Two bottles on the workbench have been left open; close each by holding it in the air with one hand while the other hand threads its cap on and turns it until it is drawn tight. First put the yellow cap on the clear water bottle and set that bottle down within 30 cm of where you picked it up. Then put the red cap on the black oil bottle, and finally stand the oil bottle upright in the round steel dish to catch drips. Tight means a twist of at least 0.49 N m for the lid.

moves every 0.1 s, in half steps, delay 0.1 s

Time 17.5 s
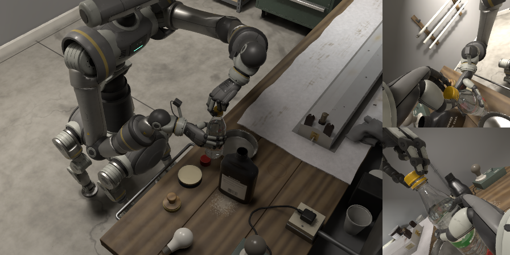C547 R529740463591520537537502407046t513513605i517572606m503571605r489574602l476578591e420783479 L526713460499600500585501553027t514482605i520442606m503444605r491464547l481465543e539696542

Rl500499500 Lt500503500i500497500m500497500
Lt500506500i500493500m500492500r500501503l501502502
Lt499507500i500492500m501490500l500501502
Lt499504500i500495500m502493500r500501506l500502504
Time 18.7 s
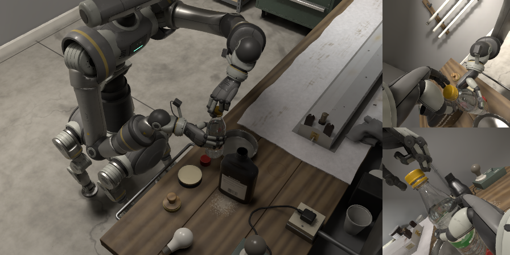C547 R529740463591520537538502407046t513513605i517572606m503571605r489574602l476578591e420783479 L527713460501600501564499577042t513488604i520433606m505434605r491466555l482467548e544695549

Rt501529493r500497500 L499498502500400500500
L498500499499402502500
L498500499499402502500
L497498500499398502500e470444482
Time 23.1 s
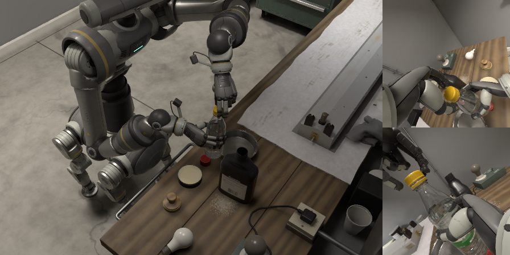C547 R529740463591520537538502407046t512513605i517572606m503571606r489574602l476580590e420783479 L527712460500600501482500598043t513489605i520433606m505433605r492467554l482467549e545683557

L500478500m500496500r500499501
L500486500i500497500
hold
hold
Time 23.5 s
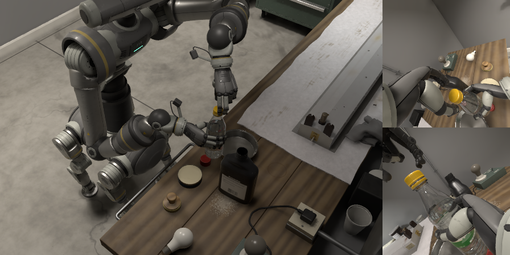C547 R529740463591520537538502407046t512513605i517572606m503571606r489574602l476580590e420783479 L527708460500600500482500598051t512492605i520429606m505429605r492466555l482467550e545681557

hold
Lt500502500i499498500m500503499
Lt500506500i497492500m499516493
Lt500512500i495487500m499530478
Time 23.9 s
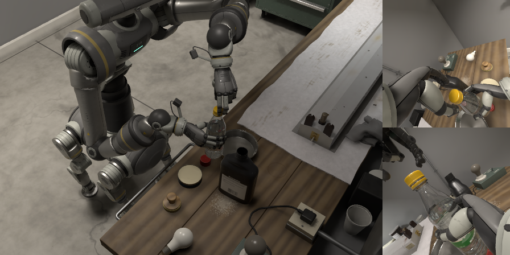C547 R529740463591520537538502407046t512513605i517572606m503571606r489574602l476580590e420783479 L527708460500600500482500598052t512493605i520429606m505429605r492466556l482467550e545681557

Lt500515499i494486498m500530465
Lt500512499i495490498m501519469
hold
Lt500503499
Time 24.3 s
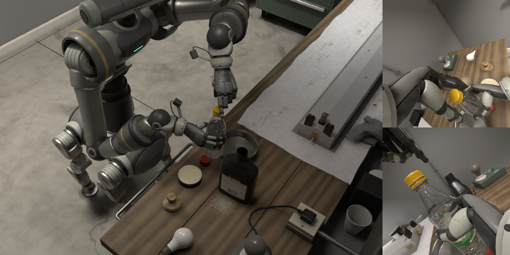C547 R529740463591520537538502407046t512513605i517572606m503571606r489574602l476580590e420783479 L527708460500600500482500598057t512508604i514414605m505462572r492466556l482467550e545681557

Rt504528494r501496500l498500500 Lm500500495
hold
hold
hold
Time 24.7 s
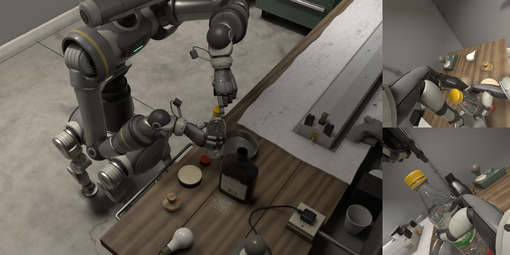C547 R529740463591520537538502407046t512513605i517572606m503571606r490574602l475579590e420783479 L527708460500600500482500598060t512511603i513412604m505464563r492466556l482467550e545681557

hold
hold
Rl501500500
hold
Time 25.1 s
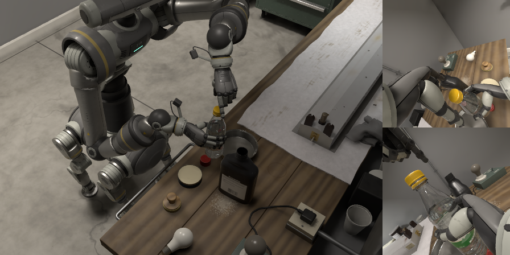C547 R529740463591520537538502407046t512513605i517572606m503571606r490574602l475579590e420783479 L527708460500600500482500598060t512511603i513412604m505463563r492466556l482467550e545681557

hold
hold
Rr500496500l499501500
hold
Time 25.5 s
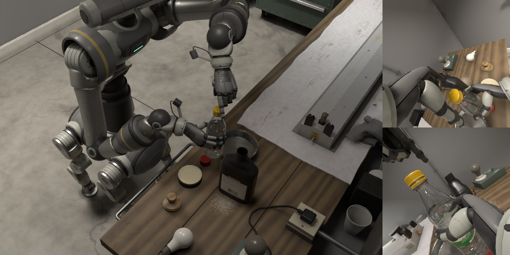C547 R529740463591520537538502407046t512513605i517572606m503571606r490574602l476580590e420783479 L527708460500600500482500598060t512511603i513412604m505463563r492466556l482467550e545681557

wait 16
Rt502528494l501500500
hold
hold
hold
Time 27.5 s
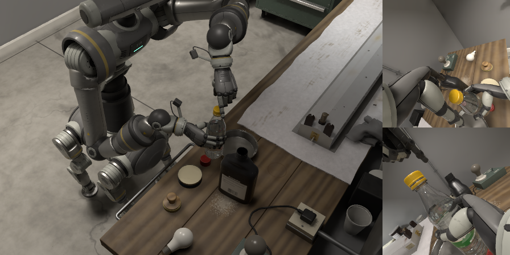C547 R529740463591520537538502407046t511513605i517572606m503571606r490574602l476580590e420783479 L527708460500600500482500598060t512511603i513412604m505463563r492466556l482467550e545681557

hold
Rt505528494r500496500l499500500
hold
L502500501499494504500t500492502i500503501
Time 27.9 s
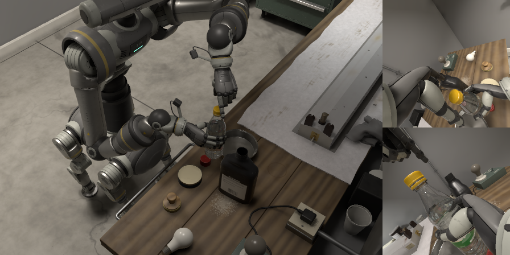C547 R529740463591520537538502407046t512513605i517572606m503571606r490574602l476580590e420783479 L527708460500600500482500598060t512511603i513412604m505463563r492466556l482467550e545681557

L506500502497484513500t500488501i500507501
L507500504494476522500t500486501i500510501e507502514
L507500504492472525500t500488500i500510500
L506500505492472522500t500489500i500507499
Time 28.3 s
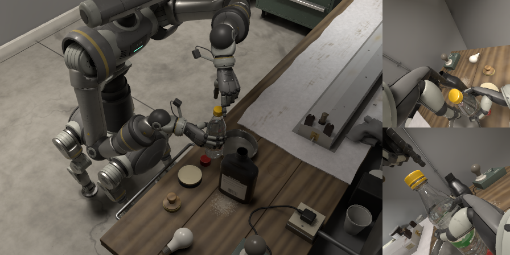C547 R529740463591520537538502407046t512513605i517572606m503571606r489574602l476580590e420783479 L527708460489599497469500595043t512498604i513422607m505463563r492466556l482467550e545682558

L506504505492472522500t500495500i500506499
L506506505489472522500t500496500i500503500
R500498500 L506504508487472521500t500498500i500505500
L503504508489472519500t500496500
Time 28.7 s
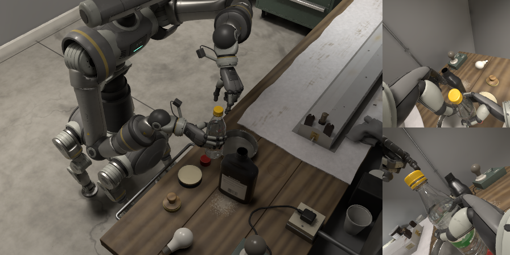C547 R529740463591520537538502407046t512513605i517572606m503571606r489574602l476580590e420783479 L528709461475596485450500586032t512490604i513429605m505463563r492466556l482467550e548684562

L502504507487472518500t501485498i501516498m500500498r500500498l500500499
L500506506484472518500t501500500i500501500m500500499r499500500l500500501
L502506507484472518500t500503500i500498500m500500501r499500500e510506525
L499506507483472517500m500500501r500500501l500500501
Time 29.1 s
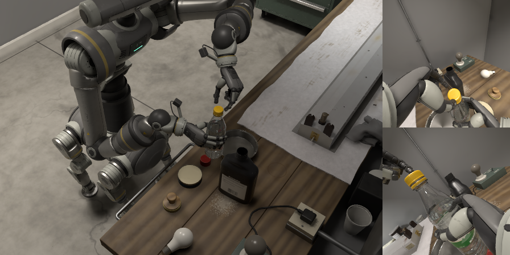C547 R529740463591520537538502407046t512513605i517572606m503571606r489574602l476580590e420783479 L529710462466589469432500574021t513483604i513437605m505464561r491466555l482467550e551687567

L498506506483472517500
L498508506481472515500
L498508506481472513500
L496510505481472513500
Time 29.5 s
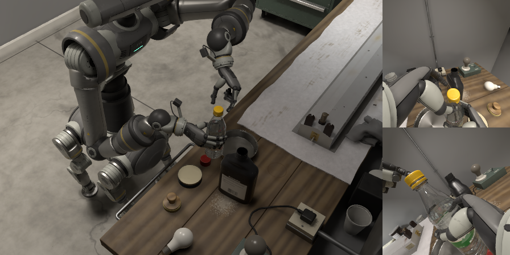C547 R529740463591520537538502407046t512513605i517572606m503571606r489574602l476580590e420783479 L528711462465579450418500558028t513488604i513433605m505463562r492466556l482467550e552689571

L495510503481472513500
L495508503479472511500
L496508502478472510500e501518496
L494508500478472507500e501518490
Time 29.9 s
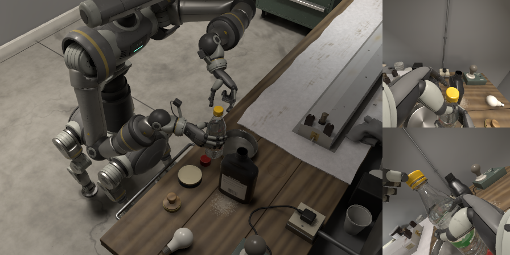C547 R529740463591520537538502407046t512513605i517572606m503571606r489574602l476580590e420783479 L528713463471567432408500539028t513489604i513433605m505463562r492466556l482467550e554694572

L493508499478472507500e499522483
L493510496476472506500e498526477
L494508495478472504500e495526472
Rt502528494i501485499m501494499l500499500 L494508495476472503500e492532467
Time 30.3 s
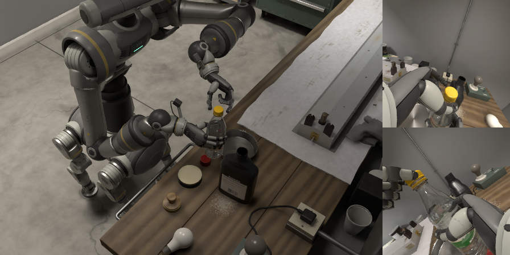C547 R529740463591520537538502407046t512513605i517572606m503571606r489574602l476580590e420783479 L527714462484553417402500519028t513489604i513433605m505463562r492466556l482467550e554698569

L494506495476472503500e489546464
L495506493476472500500e486558458
L497506492476472500500e483562456
L498506493482476500500e483550464
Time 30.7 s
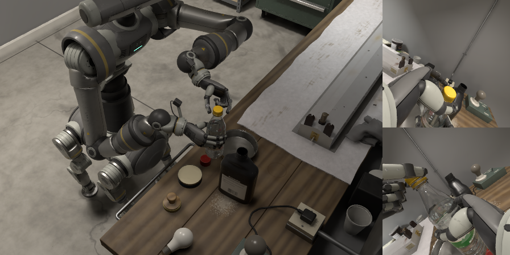C547 R529740463591520537538502407045t512513605i517571606m504571605r490574602l476579590e420783479 L527715460502537407400500498028t513489604i513433605m505463562r492466556l482467550e551708561

L500502497490488499500
hold
L499500502
hold
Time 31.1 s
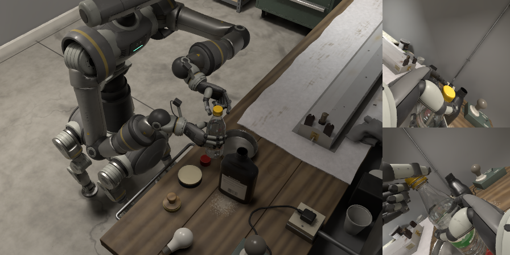C547 R529740463591520537538501407045t512513605i517571606m504571605r490574602l476579590e420783479 L527715459509531405400500490028t513489604i513433605m505463562r492466556l482467550e549714557

hold
L497496500e498510496
Lt500496500i500503500e498514496
L499498502t500494500i500505500
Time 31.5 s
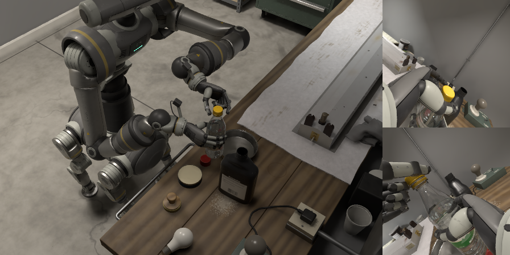C547 R529740463591520537538502407045t512513605i517571606m504571605r490574602l476579590e420783479 L526715459509531405400500490028t513489604i513433605m505463562r492466556l482467550e549715557

hold
Lt500496500i500505500
Lt500496500i500505500
Li500505500
